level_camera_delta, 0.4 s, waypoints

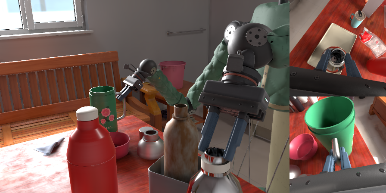R -138 406 1315, -70 62 -36, -46 0 89, 13. L 118 240 448, -40 80 -45, -74 0 67, 38. Base. Camera 573, -1 29 96, 100 4 0

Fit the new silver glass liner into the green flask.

R500500500500500500487 L476356560500520501494 B500500500
